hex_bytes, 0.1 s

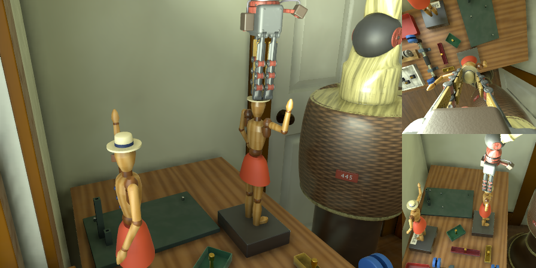R 131 176 748, -1 100 0, -19 0 98, 34. Base. Camera 577, 0 36 93, 100 1 0

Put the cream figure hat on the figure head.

8057FE804800800800B26800800800
